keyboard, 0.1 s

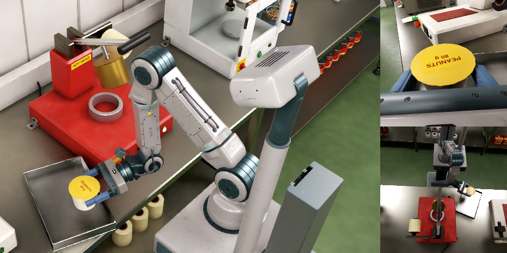R -179 1385 1088, -86 23 -46, -47 1 88, 83. Camera 1500, 7 70 71, 99 -10 0

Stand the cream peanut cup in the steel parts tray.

> f7 x3
